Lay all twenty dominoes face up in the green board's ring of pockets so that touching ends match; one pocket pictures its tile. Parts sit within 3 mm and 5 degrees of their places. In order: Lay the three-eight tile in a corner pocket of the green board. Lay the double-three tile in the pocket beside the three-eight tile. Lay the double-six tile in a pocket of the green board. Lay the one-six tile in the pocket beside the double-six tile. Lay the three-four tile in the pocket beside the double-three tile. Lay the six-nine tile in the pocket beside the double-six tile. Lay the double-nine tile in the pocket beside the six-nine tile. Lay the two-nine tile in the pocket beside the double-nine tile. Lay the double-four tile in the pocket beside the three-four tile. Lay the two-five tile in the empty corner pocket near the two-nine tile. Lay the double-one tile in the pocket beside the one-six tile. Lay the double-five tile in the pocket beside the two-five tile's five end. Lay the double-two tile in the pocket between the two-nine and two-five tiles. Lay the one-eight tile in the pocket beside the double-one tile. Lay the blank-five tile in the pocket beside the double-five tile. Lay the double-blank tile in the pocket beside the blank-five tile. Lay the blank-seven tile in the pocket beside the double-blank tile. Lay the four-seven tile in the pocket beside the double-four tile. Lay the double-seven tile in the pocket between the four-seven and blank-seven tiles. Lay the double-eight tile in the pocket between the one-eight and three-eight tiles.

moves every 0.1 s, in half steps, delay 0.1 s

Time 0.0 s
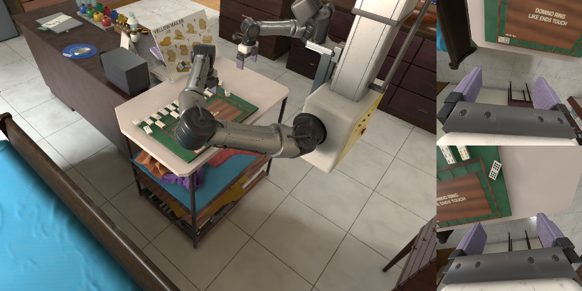C546 R545702587500600500567500574094e624666607 L495683492500600500567500574094e491651412

hold
B500504504
B500513514
B500526527
B500540540
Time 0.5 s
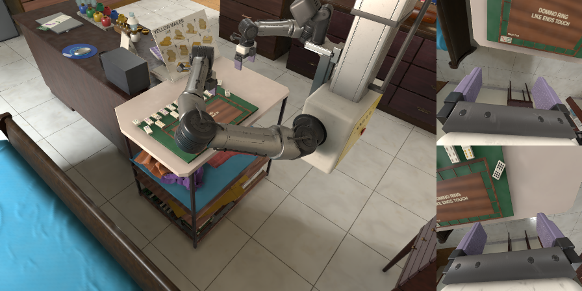C546 R538702581500600500564500576094e615666603 L492684484500600500564500576094e490651403

B501551551
B503558558
B506562562
B509563564
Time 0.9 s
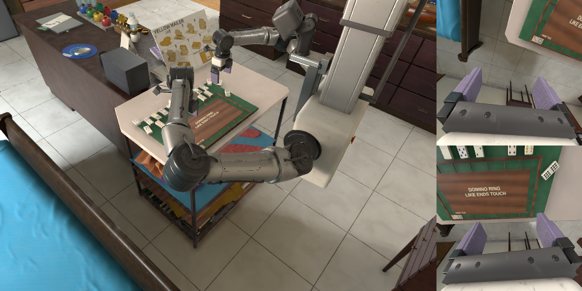C546 R509702552500600500553500585094e588666589 L477683450500600500553500585094e488651375

B511560562
B513554556
B513545548
B512535538
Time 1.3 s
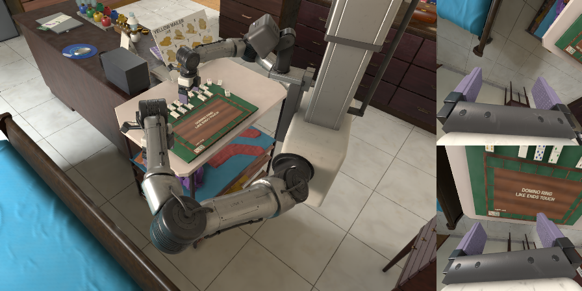C546 R473702510500600500536500593094e539666558 L461683403500600500536500593094e487651328

B508522524
B504510511
hold
hold
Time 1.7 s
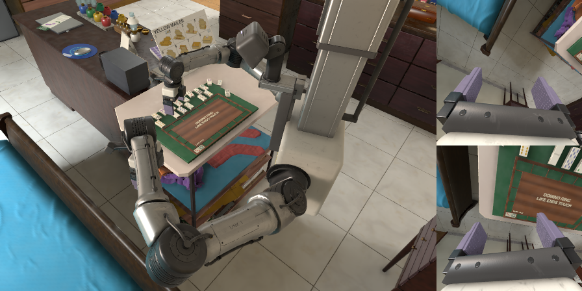C546 R465702500500600500531500595094e529666550 L458683393500600500531500595094e487651318

hold
hold
hold
hold
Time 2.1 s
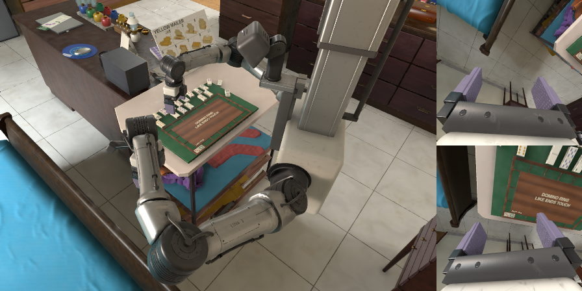C546 R465702501500600500532500595094e529666551 L458683394500600500532500595094e487651319

hold
hold
hold
R503500514500488500460
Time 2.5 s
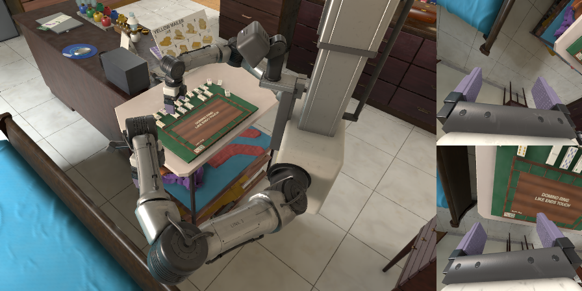C546 R465702501500600500531500595094e529666551 L458683394500600500531500595094e487651319

R510500535500474500460
R516510562500456500460
R521522583500440500500
R525534599500426500460
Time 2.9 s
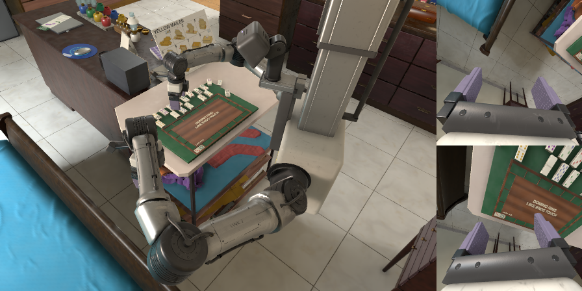C546 R468703510500600500508500600082e533667555 L458683394500600500532500595094e487651318

R528538606500418500460e563528549
R529540610500414500468e564526545
R528540613500414500500e562524539
R528544613500416500500e563524535
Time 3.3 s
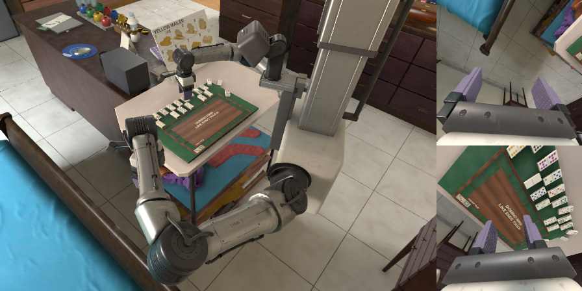C546 R473711533500600500450500587046e546674565 L458683394500600500532500595094e487651318

R527544611500414500500
R527544611502414500500
R527546611502414502500
R530548612500414502500
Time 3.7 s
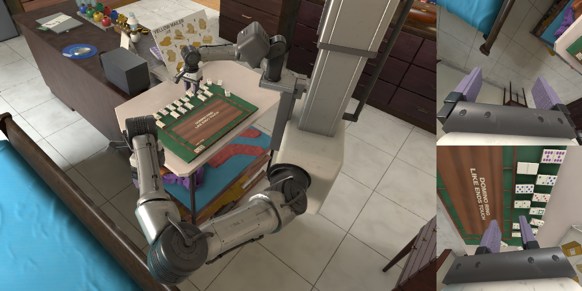C546 R479720557500600500409501542036e558679572 L458683394500600500532500595094e487651319

R530550612500414500500e540518513
R528552613500414500500e531514509
R527552611500416502500e522514507
R527554609502416502500
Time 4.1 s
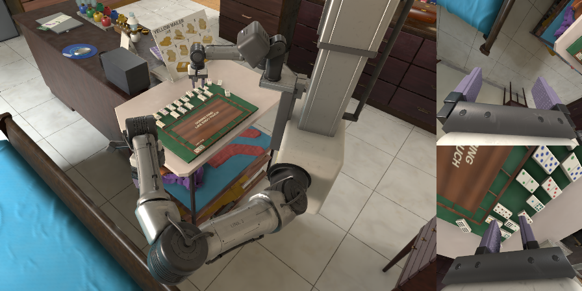C546 R485731581500600499402500481036e566683575 L458683394500600500532500595094e487651318

R526554605502418502500
R522548587500430500500
R516538568500446500500
R508526543502464502500
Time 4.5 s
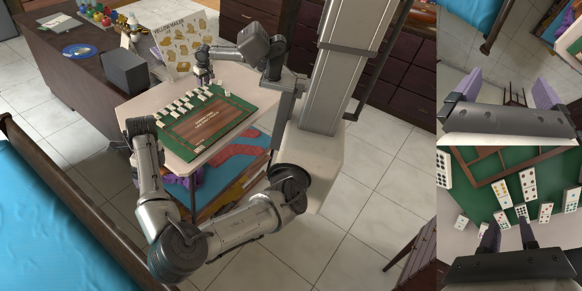C546 R491743603500600499429500430036e567688575 L458683394500600500532500595094e487651318

R505518523502480502500
R502508510500492500500
hold
hold
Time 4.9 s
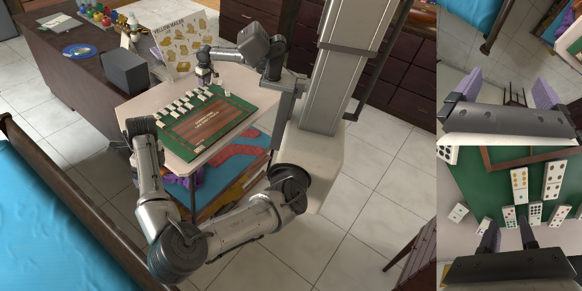C546 R492745606500600500435500424036e567689575 L458683394500600500531500595094e487651318

hold
R498518498
R498534498500504500500
R498536498
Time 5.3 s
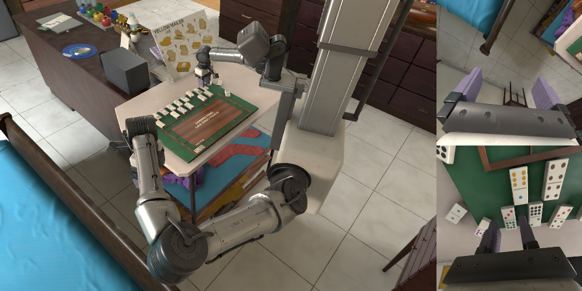C546 R492749606500600500434500424036e566691574 L458683394500600500532500595094e487651319

R500524498500502500482
R500512500
hold
hold
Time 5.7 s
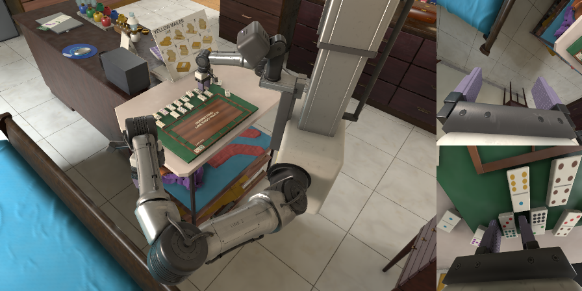C546 R492752606500600500434500425036e566692574 L458683394500600500532500595094e487651318

hold
hold
hold
hold
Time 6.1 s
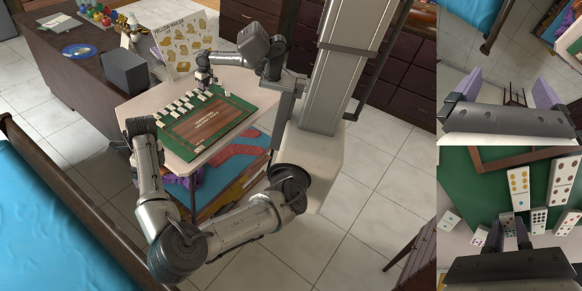C546 R492752606500600500434500425023e566692574 L458683394500600500532500595094e487651318

R500498500
R500484500
R499472496
R498470484500506500500e511480504
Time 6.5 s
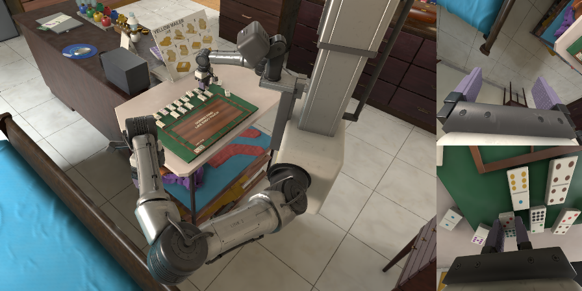C546 R492750606500600500434500425023e566692574 L458683394500600500532500595094e487651318

R500476463500514500500
R499482434500524500500
R500488408500534500500
R499490387500542500500
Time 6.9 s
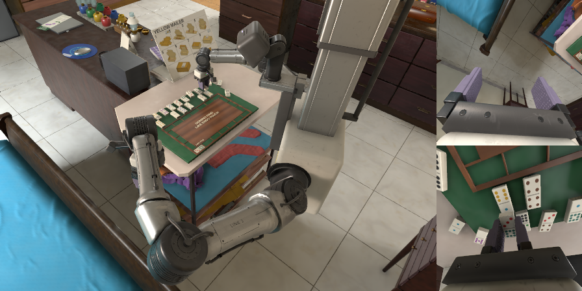C546 R491745593500600500422500437023e571688576 L458683394500600500532500595094e487651318

R499490377500548498500
R496492374498548498500e500496500
R496494374498548500500e489490498
R498496373498548500500
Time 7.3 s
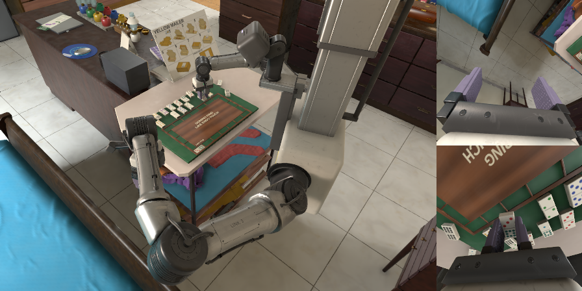C546 R491743567500600500405500467023e572687576 L458683394500600500531500595094e487651319

R500498373498550498500
R498498373500548498500
R496500374500548500500
R496502374498548500500
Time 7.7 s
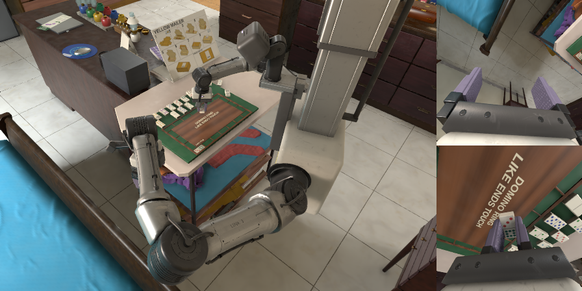C546 R491742543500600501400500498023e567688575 L458683394500600500532500595094e487651319

R498506373498550500500e439506477
R500508373500550500500
R498508373500548500500
R498510375498548498500
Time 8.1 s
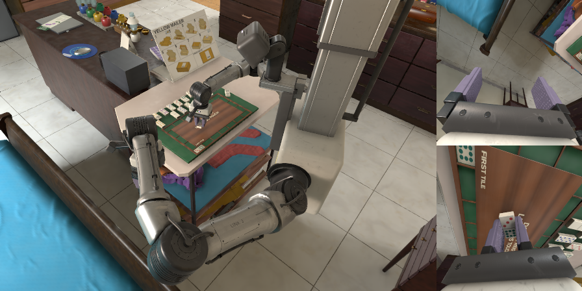C546 R490744513500600500407499537023e551691568 L458683394500600500532500595094e487651319

R497510380498548498500
R499512398500540500500e432512454
R499512422500530500500
R499510451500520500500
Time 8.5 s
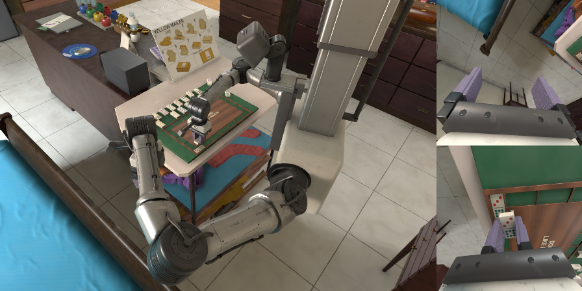C546 R490746493500600500420500560023e539693560 L458683393500600500532500595094e487651319

R500508473500512500500
R500504490
hold
R500500500
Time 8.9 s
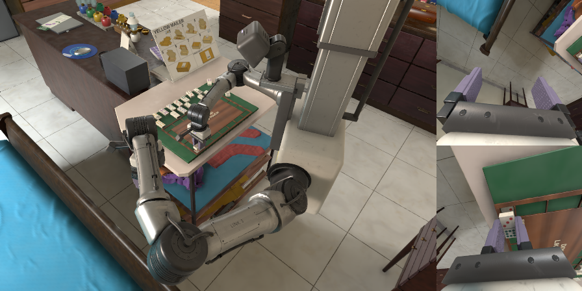C546 R490747488500600500425500566023e534695556 L458683394500600500532500595094e487651318

hold
R500502500
R500510500
R500518502
R500522502
R500518500
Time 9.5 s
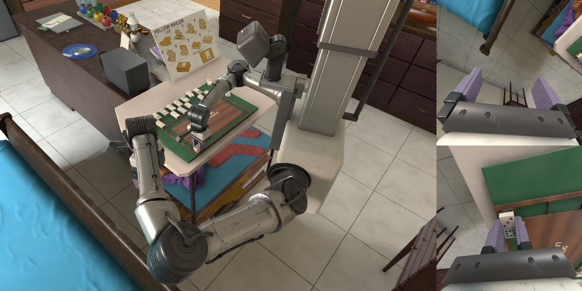C546 R490750488500600500425500566023e534697556 L458683394500600500532500595094e487651318

R500510500
hold
hold
R500500500500500500513
hold
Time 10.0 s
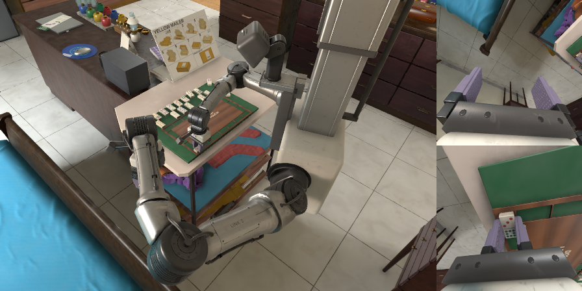C546 R490752488500600500425500566023e534697556 L458683394500600500532500595094e487651318

hold
hold
hold
hold
R500498500
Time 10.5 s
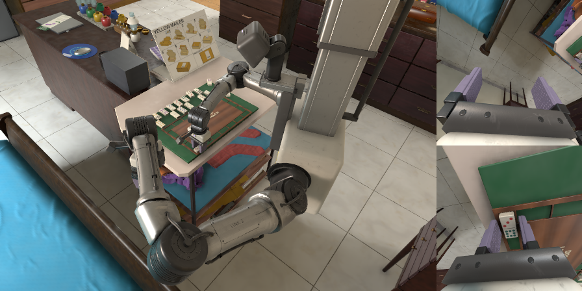C546 R490752488500600500425500566036e534697556 L458683394500600500532500595094e487651318

R500486500
R498474502
R493472516500492500500
R487476534500482500500
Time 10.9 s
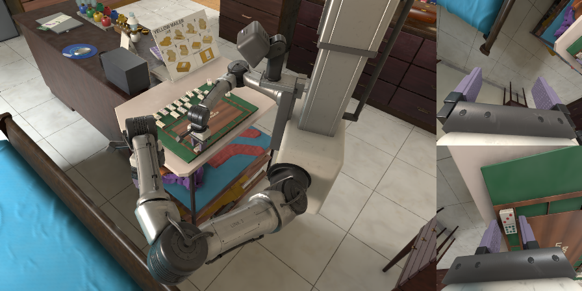C546 R490748488500600500424500565036e534696556 L458683394500600500532500595094e487651318

R476482559500468500500
R469486581500456500500
R461488599500448500500
R459488608500442500500
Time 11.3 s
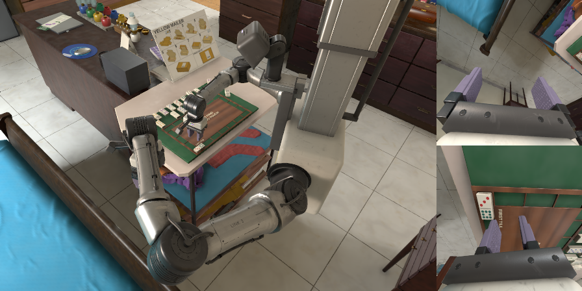C546 R483744505500600500408500539036e541692562 L458683394500600500532500595094e487651318

R457490610500438500500e532484522
R457492610500438500500e522482516
R455494611500438500500
R457496610500438502500
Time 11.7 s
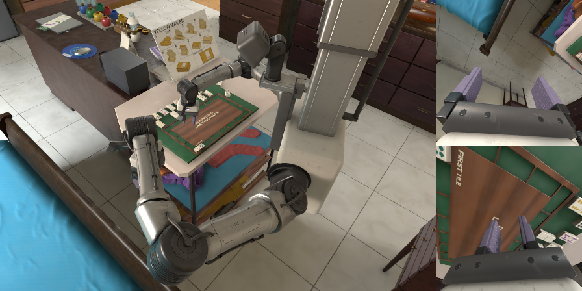C546 R475743525501600500400501501036e546689565 L458684394500600500531500595094e487651318

R457498610500438502500
R457504610502438502500
R457508608502440502500
R458510604500442500500
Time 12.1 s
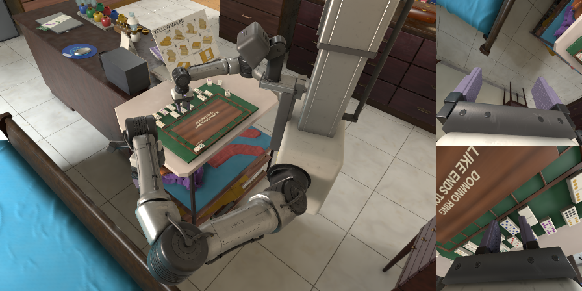C546 R465743552500600500412500453036e545689565 L458683394500600500532500595094e487651319

R463510588500450500500e473498481
R472510566500460502500
R481510543502474502500
R491512523502486500500
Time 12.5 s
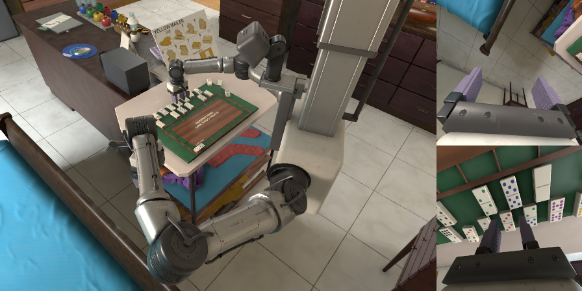C546 R459745567500600499429500429036e540690562 L458683394500600500532500595094e487651319

R495508507
R498504502500498500500
hold
hold
R500514498
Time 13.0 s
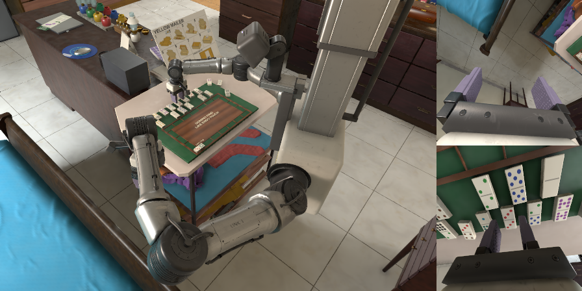C546 R459746569500600500431500428036e539690561 L458683394500600500532500595094e487651319

R500528498500502500500
R500532498
R500524500500500502482
hold
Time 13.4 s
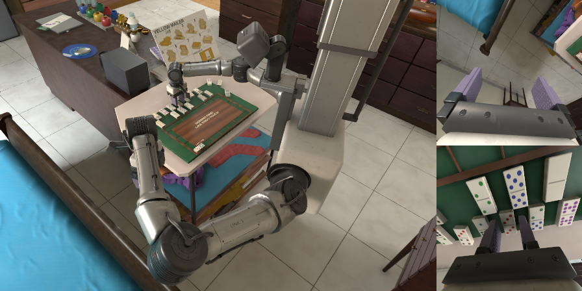C546 R459750568500600499431500428036e539693561 L458683394500600500531500595094e487651319

hold
R500500500
hold
hold
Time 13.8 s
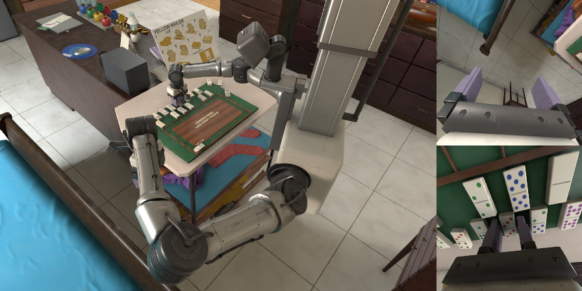C546 R459752569500600500431500428023e539693561 L458683394500600500532500595094e487651319

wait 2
R500498500
R500484500
R500470498
R505468485
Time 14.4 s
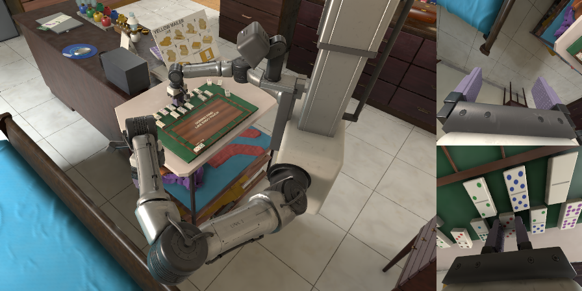C546 R459750568500600500431500428023e540692561 L458683394500600500532500595094e487651319

R510472465
R518478434
R524484408500498498500e519486512
R529490391e512490508
